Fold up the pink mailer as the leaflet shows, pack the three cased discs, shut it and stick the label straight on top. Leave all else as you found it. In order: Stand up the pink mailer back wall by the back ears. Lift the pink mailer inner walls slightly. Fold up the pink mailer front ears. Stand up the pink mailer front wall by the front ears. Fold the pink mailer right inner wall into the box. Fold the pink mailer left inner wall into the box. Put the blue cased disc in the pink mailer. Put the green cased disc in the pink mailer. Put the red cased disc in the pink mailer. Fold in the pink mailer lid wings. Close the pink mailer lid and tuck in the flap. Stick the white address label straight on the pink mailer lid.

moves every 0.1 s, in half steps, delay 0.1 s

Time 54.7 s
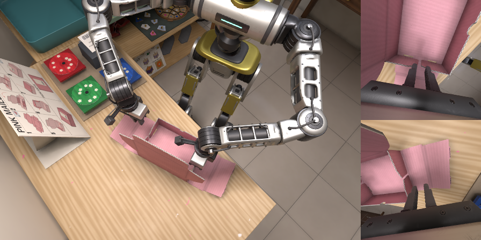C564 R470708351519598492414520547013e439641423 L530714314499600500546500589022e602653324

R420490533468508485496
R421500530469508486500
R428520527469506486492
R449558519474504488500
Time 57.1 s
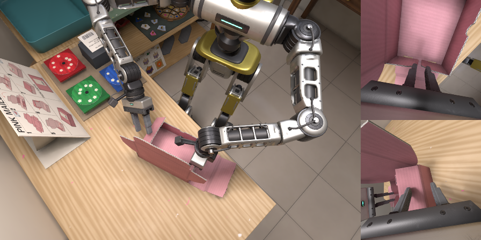C564 R481707336519569430428559538049e437650435 L530714314499600500546500589021e602653324

R510524471481516512500
R507518474492514520500
R503512479503508523500
R502510481507506528500
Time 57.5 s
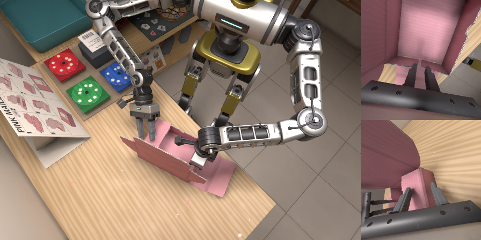C564 R483710331505564424425553539049e439658430 L530714314499600500546501589021e602653324

R499512485510504529497
R500514491513502527497e514492455
R496516497515502526500e513488458
R497514499516502528500
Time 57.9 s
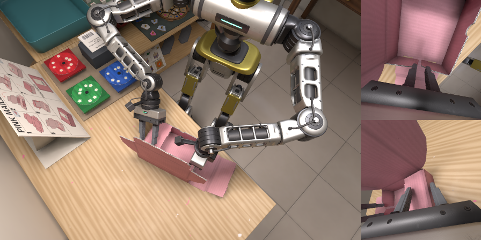C564 R484711329491569428417535544046e442657421 L530714314499600500546501589022e602653324

R497516499515502526500
R497516499514500524500
R494518501514500520497
R494518501514500520500
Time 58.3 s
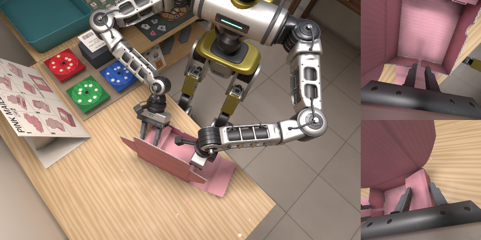C564 R484713329479572434413517546043e445656414 L530714314499600500546500589022e602653324

R494522501513502518500
R494526501512502519500
R492532502511500517493
R490534503e508504489
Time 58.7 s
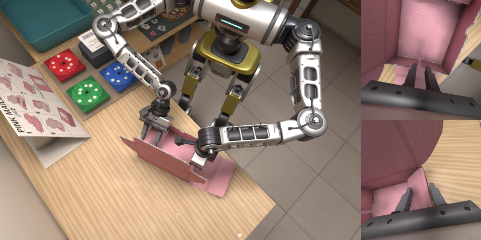C564 R483716329470573439412503547036e448657409 L530714314499600500546500589022e602653324

R488532504506500504490
R487520504
R489510505503500501490
R485504505503502501489
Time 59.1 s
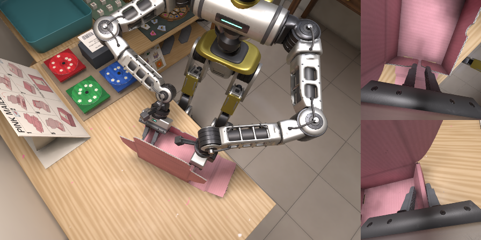C564 R481720330469574440412501547017e448657409 L530714314499600500546500589022e602653324

R488500504
hold
hold
R494500501501500502492
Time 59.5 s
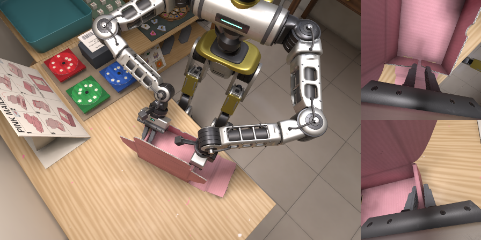C564 R481720331469574441412501547016e447657410 L530714314499600500546500589022e602653324

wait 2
R495502498500502500500
R495504498500502500497
R495510498500502500505
R493516499
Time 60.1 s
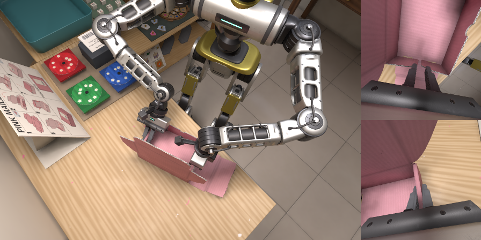C564 R481720331469574440411501546009e447657410 L530714314499600500546500589022e602653324

R493518499
hold
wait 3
R494528501
R492536502
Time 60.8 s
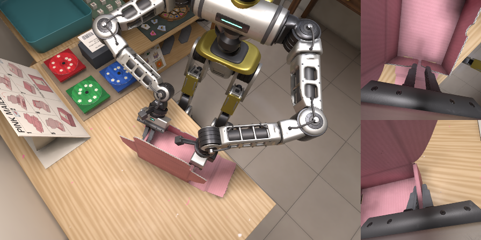C564 R481720331469573439411501546009e447658411 L530714314499600500546501589022e602653324

R492546502 L504520500
R490552503 L504518500
R491554504 L504514498
R491554504 L504512498
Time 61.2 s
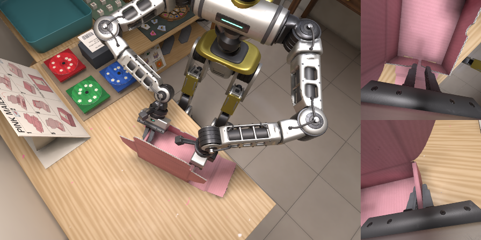C564 R480722331469573439411501546009e448659411 L531713314499600500546501589022e602653324

hold
hold
R490548503
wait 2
R490552503 L503510501
R490556503 L503508501
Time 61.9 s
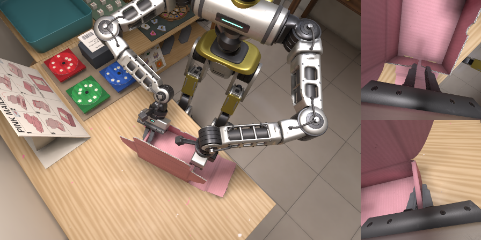C564 R480723331469574440411501546009e448660411 L531713314499600499546501589022e602653324

R490556503 L501508502
hold
hold
R492540502499502503500e505512497 L504478498504496500500
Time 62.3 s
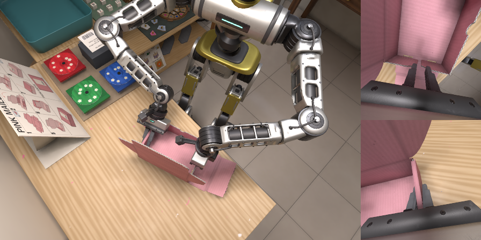C564 R481723331470575441411501546009e448660411 L531713314499600499546501589022e602653324

R496528500499500503500 L511450495505488502500
R497514499 L517454489507478505497
R499504498498498501500 L525482488510470506496
R501500497 L530500488510466506500
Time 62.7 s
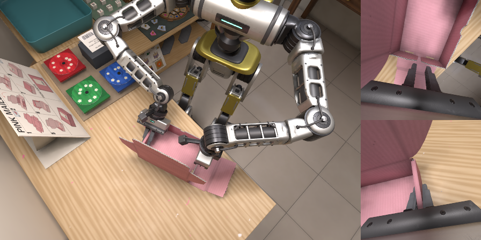C564 R481723331470575441411500546009e447659410 L534706313496600504536498593019e608651323

R499500498 L530500488511464508500
L529500490511466508500
L530502488511466508500
L530502488511466508500
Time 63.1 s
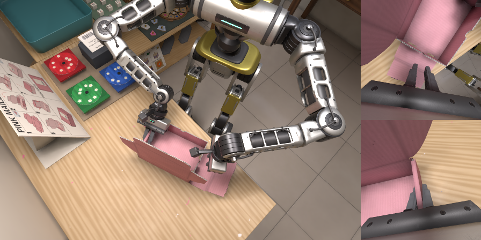C564 R481723331470575441411501545009e447658410 L540705310489599509511492599019e617652324

L530502488510464506497
L528500488508466507500
L528502488509466509500
L530500488511466508500
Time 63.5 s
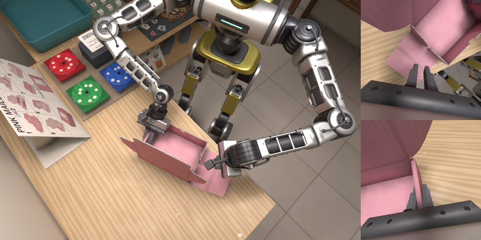C564 R481723331470575441411501545009e447658410 L547705308480597512486485598016e626653326

L530500488511466508500e541494511
L530500488509466509500e542496513
L530500485508464507497e541502515
L529502486511466508500e539502516
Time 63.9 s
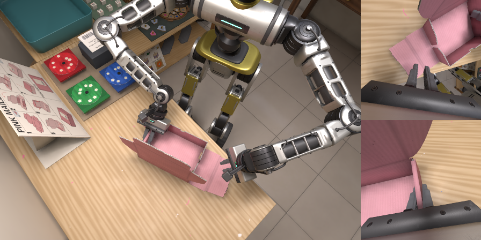C564 R481723331470575441411500545009e447659410 L553705305471595513463477590015e636653329

L529500486511466508500
L530500488511466508500
L529500486510466506497
L529502486510466506500
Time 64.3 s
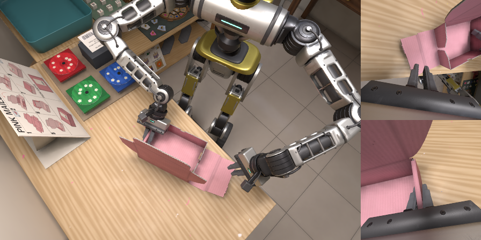C564 R481723331470575441411500545009e447659410 L559705302462592511443467576010e643653332

L529506486509466509500
L525526488509466509500
L519548488511464508490
L514564488511464508500
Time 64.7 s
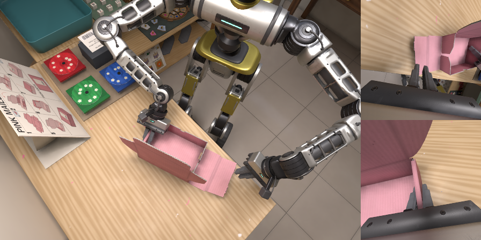C564 R481723331470575441411500545009e447659410 L565709299454589507429459556000e650654336

L513570489508468507500
L506568495506480508500
L500560500504492509500
L491538504
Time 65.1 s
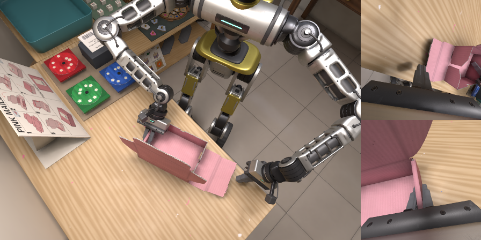C564 R481723331470575441411500545009e447659410 L567723298448585503422451539000e651659339

L484514508
L477500512501502502500
L470496515
L466484517502500504500
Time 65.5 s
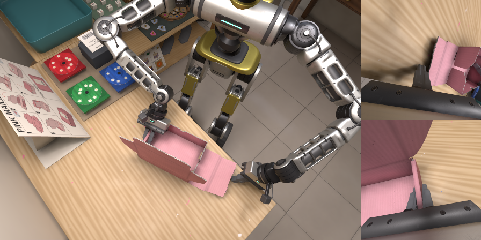C564 R481723331470575441411500545009e447659411 L562726300446584504423449539000e649661338

L463468520503500505500e491490491
L456454524503500505500
L453446523502500504500
L446444522497496504500
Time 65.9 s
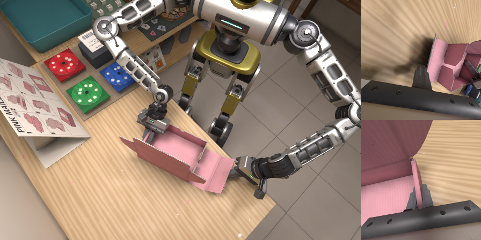C564 R480723331470575441411500545009e447658411 L555718304443582505425446538000e647659336

L439444521492494506500
L430448521486490507500
L428458518480486510518
R505502497496496502500 L433478513479484512500
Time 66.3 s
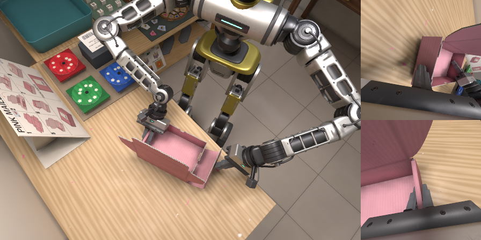C564 R480723331469576442412500547009e447658410 L541706309440579493425446538012e643657333

L441498507479484512537
L453512499482484518500
L463520494484484521500
L471524492482482518500
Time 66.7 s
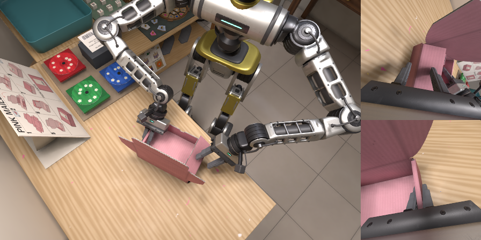C564 R480723331470576442411500546009e447658410 L531706309433571478427443537049e639663332

L471524492480484510500e478540504
L476520492480488496500e467526496
L483512493481492485500
L487510495482494478500
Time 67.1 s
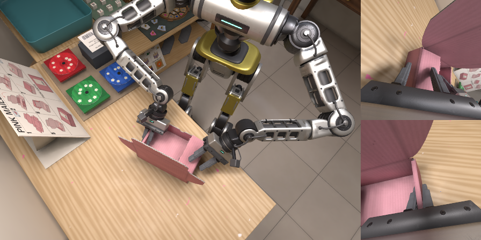C564 R480723331470576442411500546009e448658410 L525710308433564463426445538049e633669332

L488510495482496478497
L494512496483498475500
L497512499487500473500
L500514500488500472500
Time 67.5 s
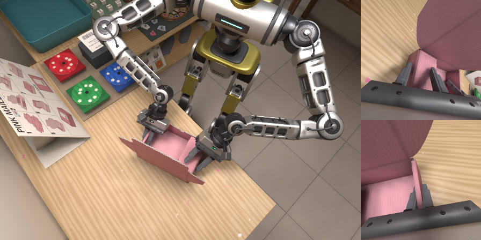C564 R480723331470576442411500546009e448658410 L523711308445569453417462542046e625669330

L502516499488500472500
L502516499488500475500
L502516499489500478497
L503516496492500479500
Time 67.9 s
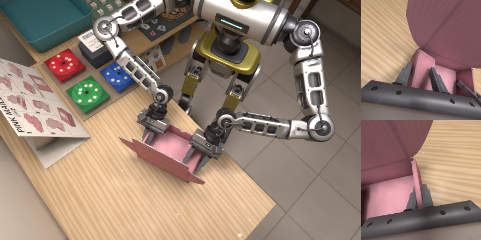C564 R480723331470576442411500546009e448658410 L523713308459573445412483544044e617669328

L504518498492502479500
L504524498492500479500e473496495
L505528497493500481493
L506528495
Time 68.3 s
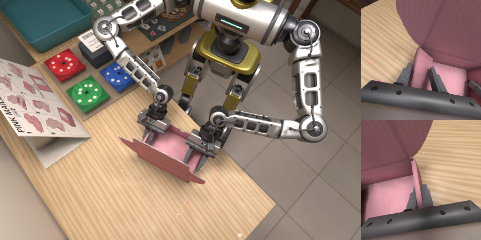C564 R480723331470576442411500546009e447658410 L523717308468574441411498545037e612669328

L507528496500500496490
L511518495
L510510497502500499490
L511502495500500500489
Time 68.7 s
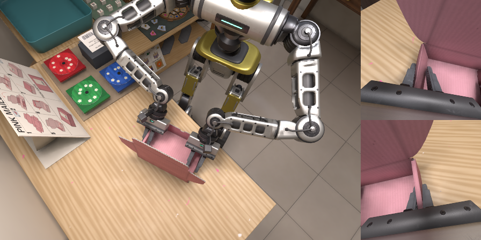C564 R480723331470576442411500546009e447658410 L525720307470574440411500545023e613670328

L511500495
hold
hold
hold
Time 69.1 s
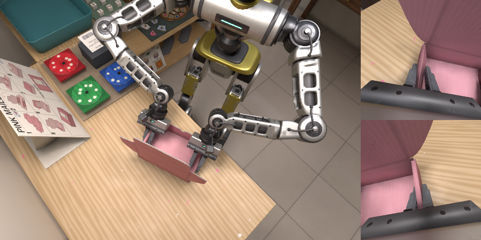C564 R481723331470575441411500545009e448658410 L526720307469574441411499546020e614670328

L504502496501500497490
hold
L503502496501500497492
L503504496
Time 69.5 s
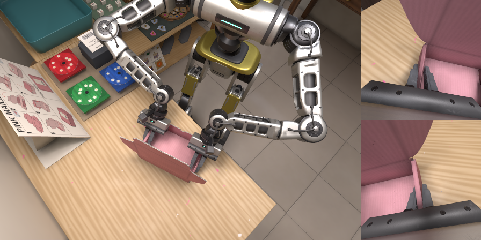C564 R481723331470575441411500545009e448658410 L526720306469574441411499546014e614669328

L502510499500498500500
L502516499
L502518499
L502518499501500497500
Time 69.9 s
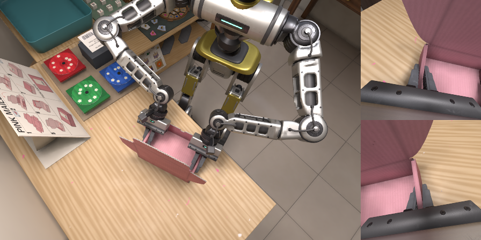C564 R481723331470576442411500546009e448658410 L527720306469574440411499545011e614670328

hold
hold
L500516500
hold
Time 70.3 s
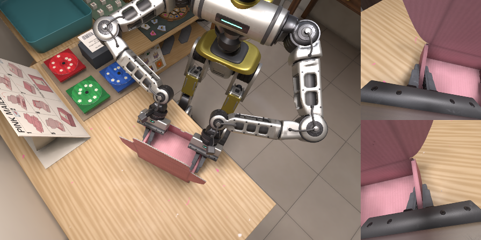C564 R481723331470576442411500546009e448658410 L527720306469574440411499546010e615670328

hold
hold
hold
hold
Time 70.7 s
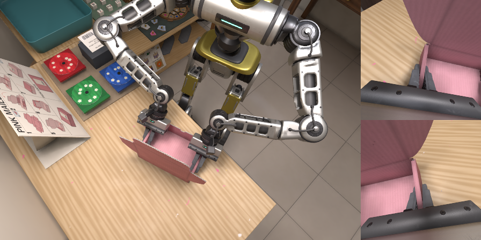C564 R481723331470576442411500546009e448658410 L527720306469574440411499545009e615670328

hold
hold
L500524500
L500534500
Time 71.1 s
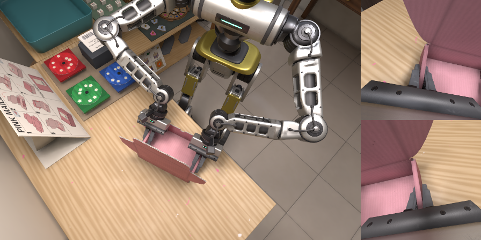C564 R481723331470576442411500546009e448658410 L527720306469574440411499546009e615670328

L502542499
L503548501
L503552501
L504558500
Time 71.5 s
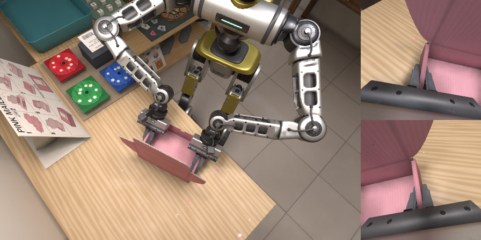C564 R481723331470576442411500546009e448658410 L527722306469573439411500546010e614671329

L504556500
L504552500
hold
hold
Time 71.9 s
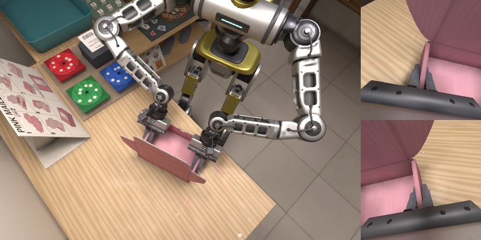C564 R481723332470576442411500546009e448659410 L527723306469574441411500546010e614672329

hold
R500494496495498503513 L504534498500498500503
R501482497 L502520499500500500511e500500500
R499448498 L501504497
